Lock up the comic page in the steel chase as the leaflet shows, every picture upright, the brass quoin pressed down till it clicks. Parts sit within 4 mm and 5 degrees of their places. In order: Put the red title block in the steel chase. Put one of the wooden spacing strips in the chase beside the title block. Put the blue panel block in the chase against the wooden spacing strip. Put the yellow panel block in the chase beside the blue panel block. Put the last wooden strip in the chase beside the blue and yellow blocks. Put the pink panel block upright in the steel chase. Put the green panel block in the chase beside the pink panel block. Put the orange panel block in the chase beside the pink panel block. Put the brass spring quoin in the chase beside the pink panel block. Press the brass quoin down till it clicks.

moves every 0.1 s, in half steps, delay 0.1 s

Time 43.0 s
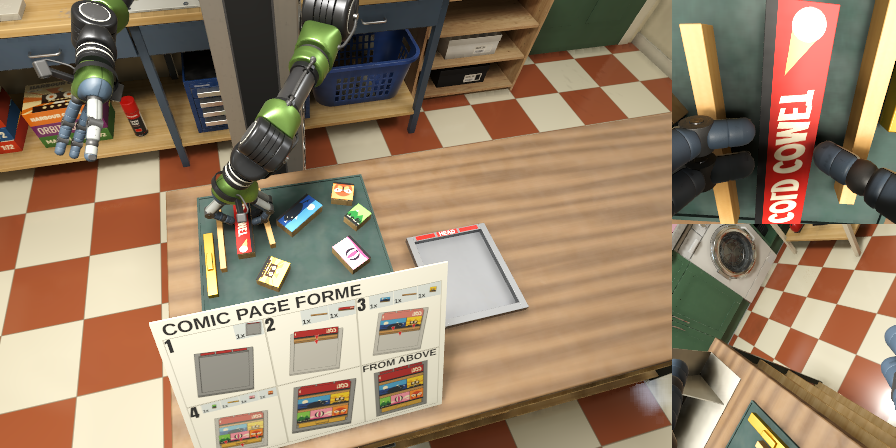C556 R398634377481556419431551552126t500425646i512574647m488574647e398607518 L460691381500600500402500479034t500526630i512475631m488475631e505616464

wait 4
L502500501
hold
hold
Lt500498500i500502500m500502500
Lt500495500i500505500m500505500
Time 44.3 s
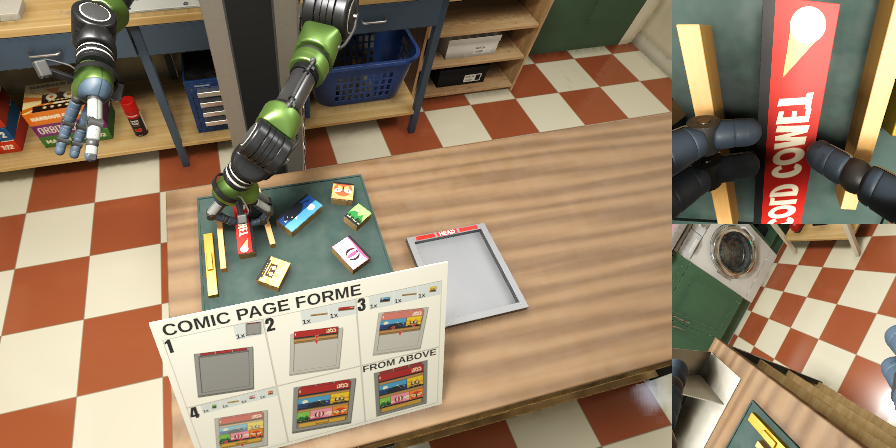C556 R398634377481556419431551552126t500425646i512574647m488574647e398607518 L460691381500600500402500479026t500522630i512478631m488478631e505616464

Lt500496498i500504498m500504498
hold
L499498502t500496499
hold
L501496503t500495498i500505498m500505498
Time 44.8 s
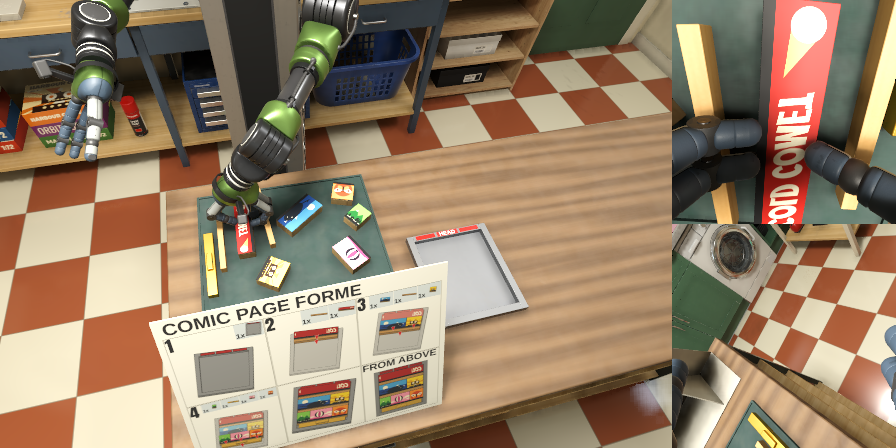C556 R398634377481556419431551552126t500425646i512574647m488574647e398607518 L460691381500600500402500478025t500521629i512479631m488479631e505616464

L503482502
L509462501497500501500t500493497i500506498m500506498
L535444500484506507500
L570434501464514513500t500492496m500507498
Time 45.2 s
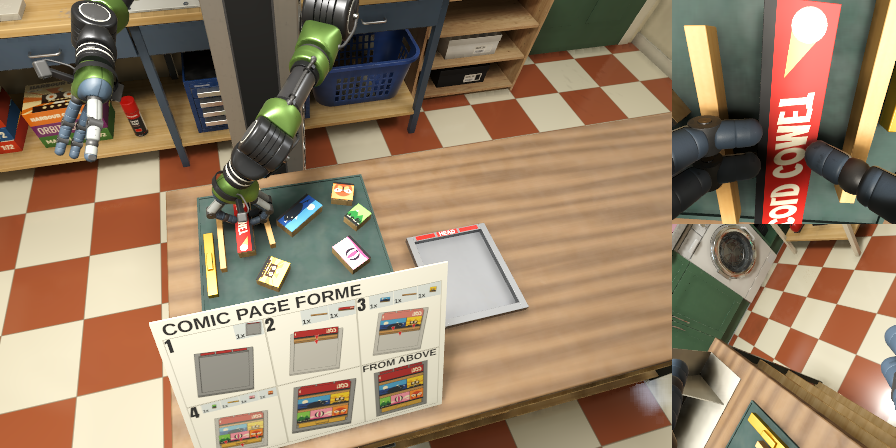C556 R398634377481556419431551552126t500425646i512574647m488574647e398607518 L460689381500600500402500479025t500521629i512479631m488479631e505616465

L609438502449526511500
L637448500441536504500t500491495i500507497m500507497
L650462496445542490500
L654474494451546477500t500490494i500508496m500508496
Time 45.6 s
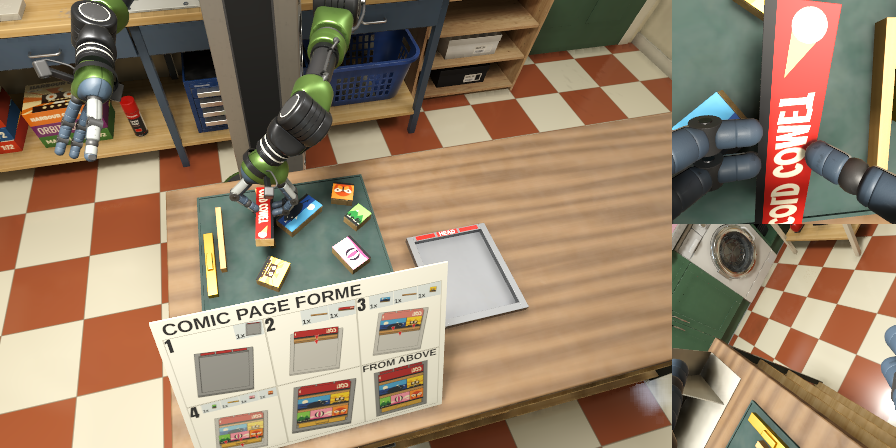C556 R398634378481556419431551552126t500425646i512574647m488574647e398607518 L476678380492597475401490493025t500521629i512479631m488479631e509616480

L655482492459550463500
L655488492468552452500
L656494490482554445500
L656498490495554440500
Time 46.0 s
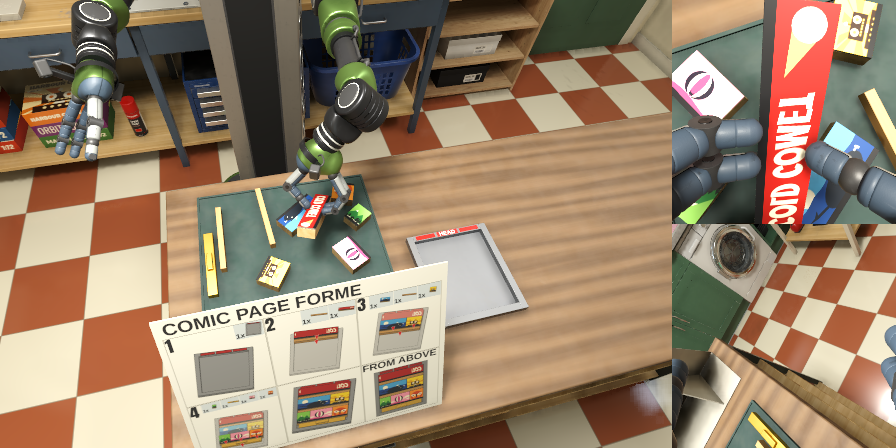C556 R398634378481556419431551552126t500425646i512574647m488574647e398607518 L503674378497587451403509523025t500521629i512479631m488479631e506616485

L659500490509554440500
L660502488521556443500
L661504486530556448500
L659508485536556457500
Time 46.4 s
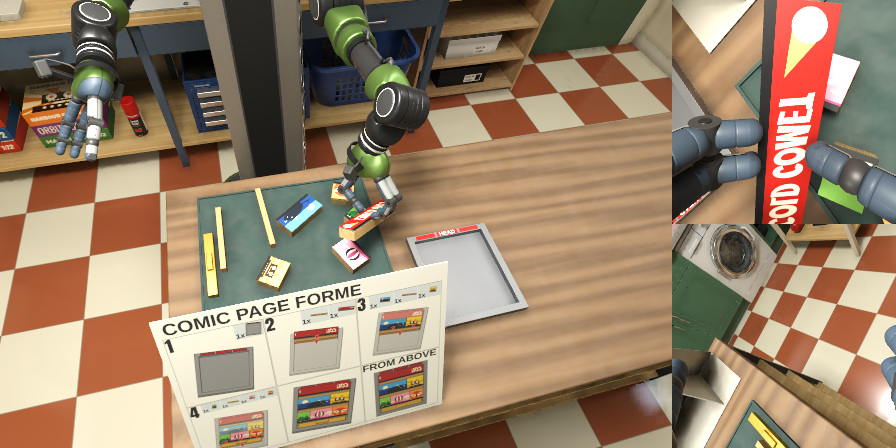C556 R398634378481556419431551552126t500425646i512574647m488574647e398607518 L531674376510586450424539552025t500521629i512479631m488479631e507617475

L658514487537554462500
L658518487538552469500
L638524489540544485500
L610526490546534502500
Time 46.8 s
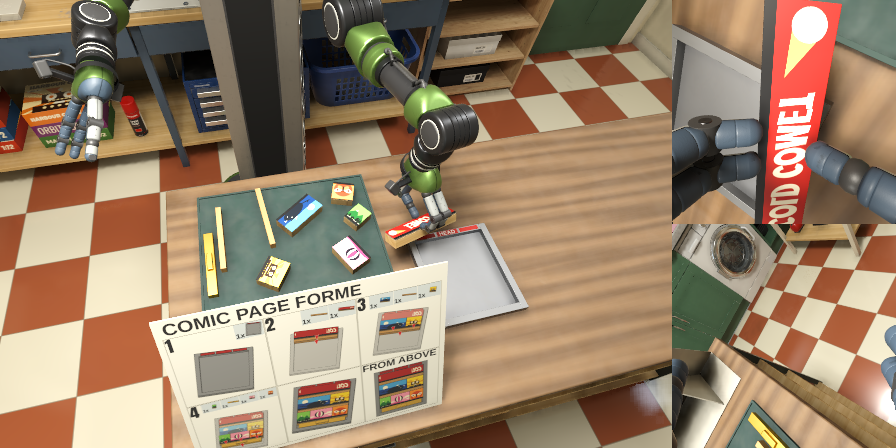C556 R398634377481556419431551552126t500425646i512574647m488574647e398607518 L555677374516591462453541578025t500521629i512479631m488479631e517614456

L583526490551526513500
L556524492550520519500
L531522496542516519500
L510514499528510515500
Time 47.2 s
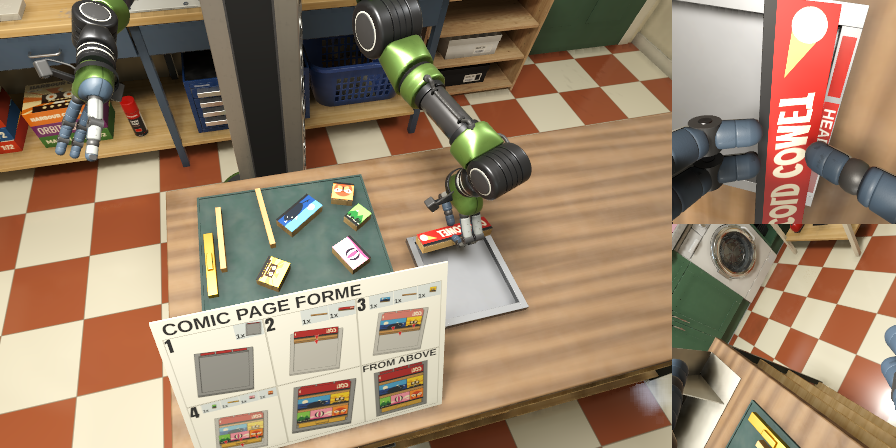C556 R398634377481556419431551552126t500425646i512574647m488574647e398607518 L575683372507599488472513595025t500521629i512479631m488479631e532604433

hold
hold
hold
hold
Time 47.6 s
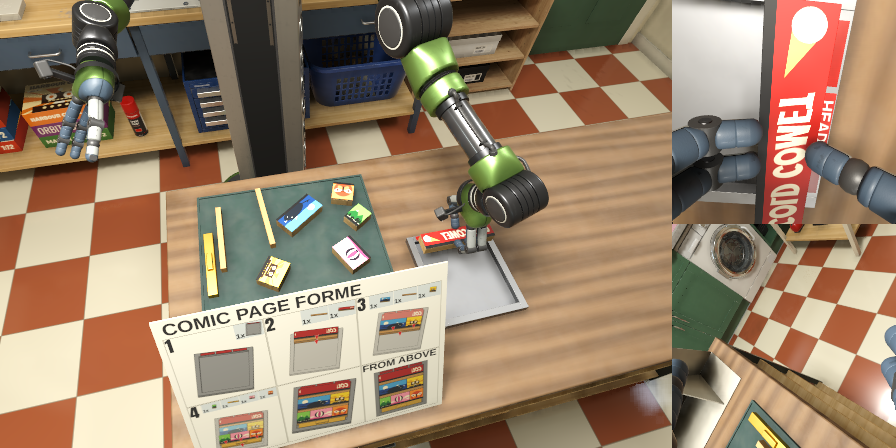C556 R398634377481556419431551552126t500425646i512574647m488574647e398606518 L576685372500600501476499597025t500521629i512479631m488479631e539595423

hold
hold
hold
L497498501
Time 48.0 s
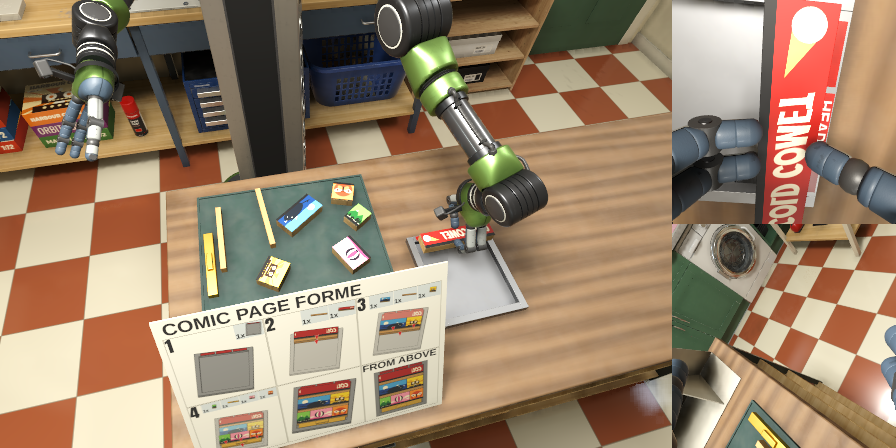C556 R398634377481556419431551552126t500425646i512574647m488574647e398606518 L576685372500600501476499597025t500521629i512479631m488479631e539595423

hold
hold
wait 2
L502496504
L503496507
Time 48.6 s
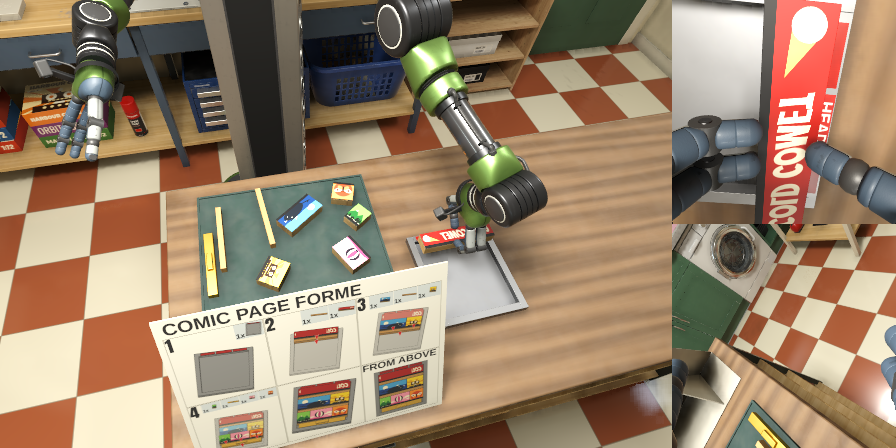C556 R398634377481556419431551552126t500425646i512574647m488574647e398606518 L576685372500600500476500597025t500521629i512479631m488479631e539595423

L501502506500498496500
L498510503504498490500
L494516501504500486500
L494516501503500488500
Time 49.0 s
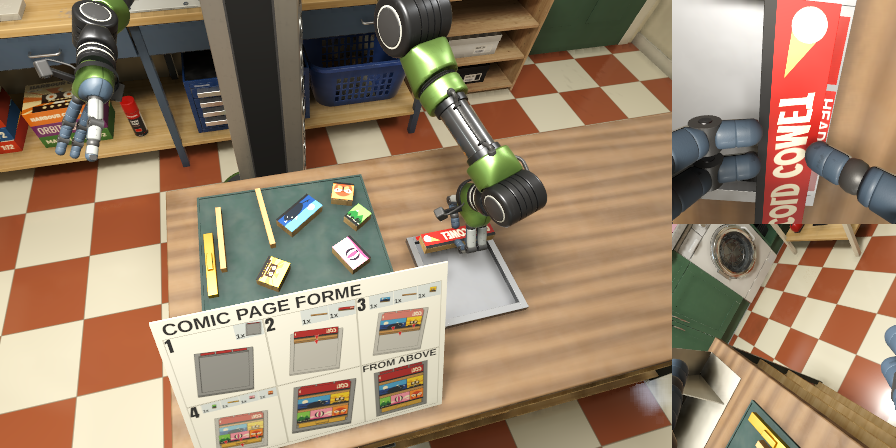C556 R398634377481556419431551552126t500425646i512574647m488574647e398606518 L576686372502600501475499597025t500521629i512479631m488479631e539595423

L493512500502500492500
L493506500
L493502500
L494502501499500502500
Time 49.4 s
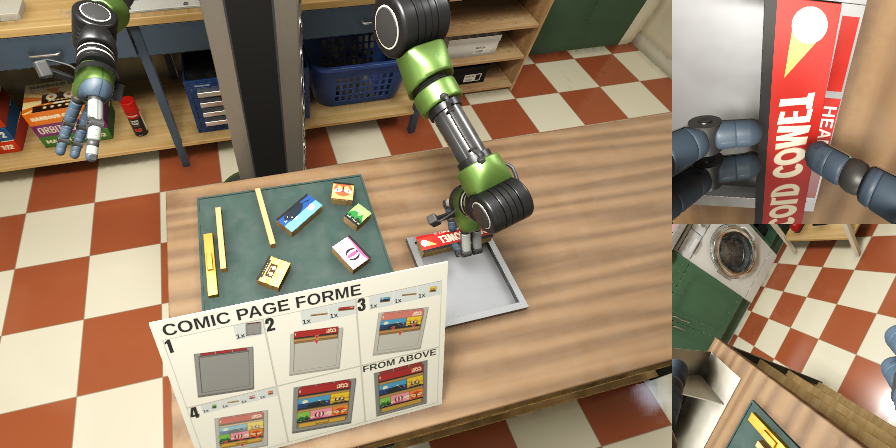C556 R398634377481556419431551552126t500425646i512574647m488574647e398606518 L576689372508600503475499597025t500521629i512479631m488479631e538595421

L496504502498500503500
L498506503498500508500
L501508503498500508500
L503508502496500510500
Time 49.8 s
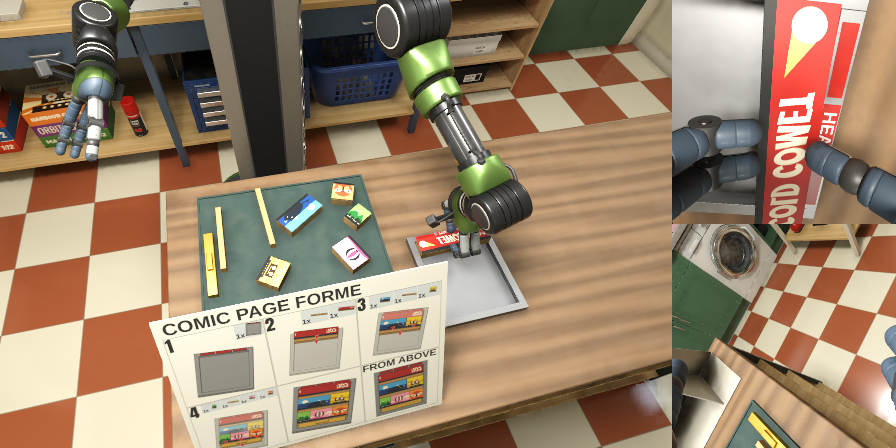C556 R398634377481556419431551552126t500425646i512574647m488574647e398606518 L575690372506600502475499597025t500521629i512479631m488479631e538594420

L503508502496500507500
L502506504496500507500
L500502507
L496500510501500503500
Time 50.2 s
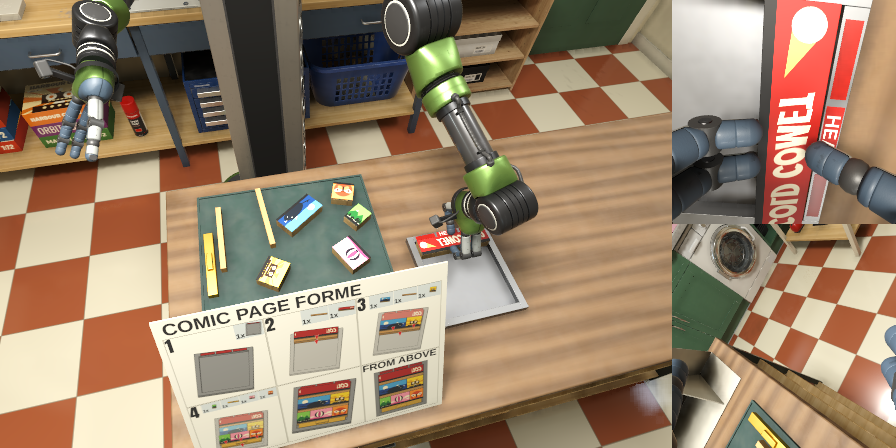C556 R398634377481556419431551552126t500425646i512574647m488574647e398606518 L576692372501600500475500597025t500521629i512479631m488479631e541591418

L495498511
L496496510
hold
hold
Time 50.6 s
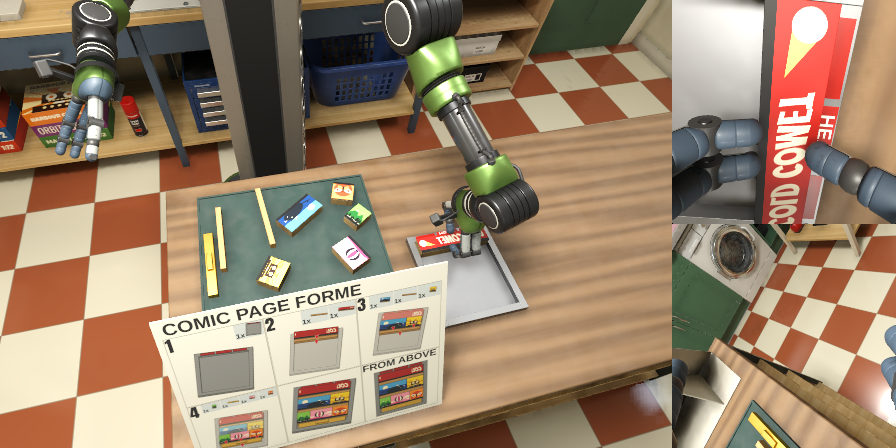C556 R398634377481556419431551552126t500425646i512574647m488574647e398606518 L575692373500600501475499597025t500521629i512479631m488479631e541592419

hold
hold
Lt500495498i500504498m500505498
Lt500501500i500501500m500501500
L497494505t500502500i500498500m500498500
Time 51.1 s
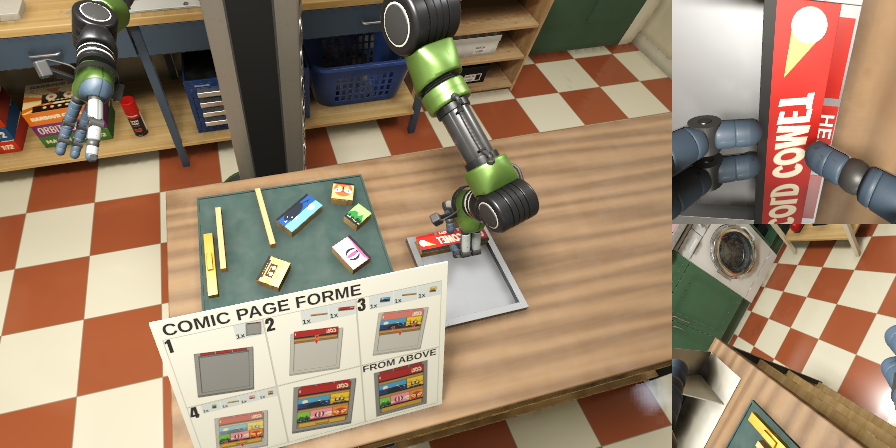C556 R398634377481556419431551552126t500425646i512574647m488574647e398606518 L575692373500600500475499597025t500521629i512479631m488479631e541592420

L497492505t500503500i500497500m500497500
L498490503t500504500i500496500m500496500
L499484502
L499476502
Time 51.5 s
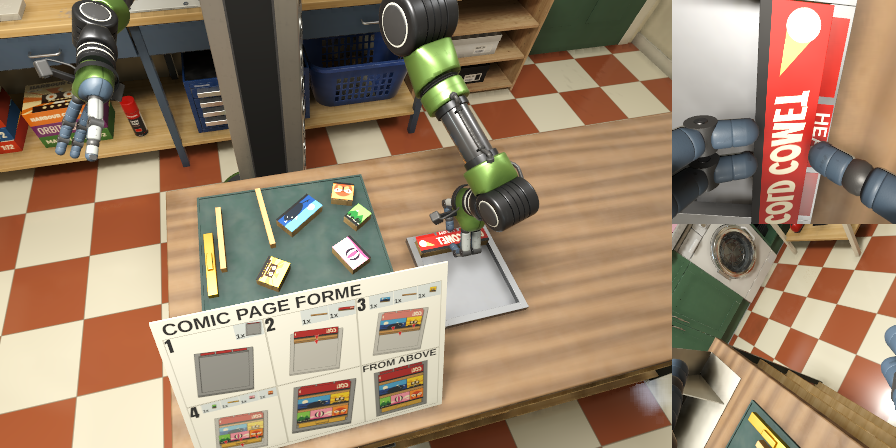C556 R398634377481556419431551552126t500425646i512574647m488574647e398606518 L575691374499600501475499597030t500524629i512476631m488476631e540593421

L499470502
L499470502t500501501
L499472502
L496482502
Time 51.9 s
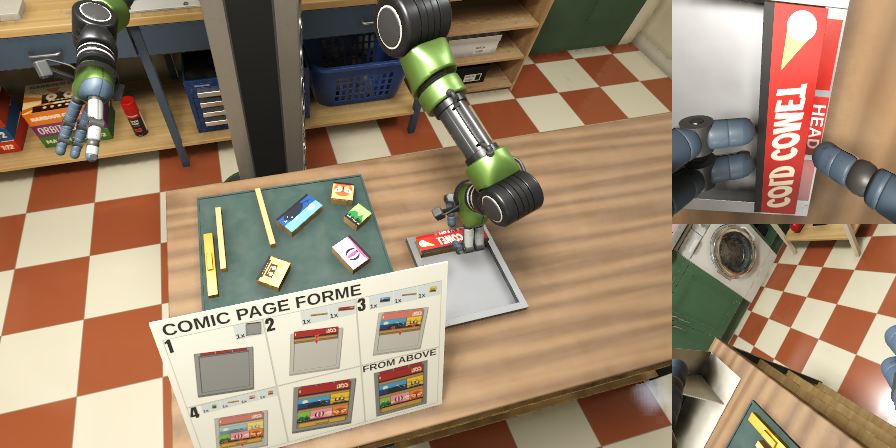C556 R398634377481556419431551552126t500425646i512574647m488574647e398606518 L575687374500600501475499597034t500526629i512475631m488475631e539596424

hold
hold
hold
L485494502486498492500t500495500i500505500m500505500
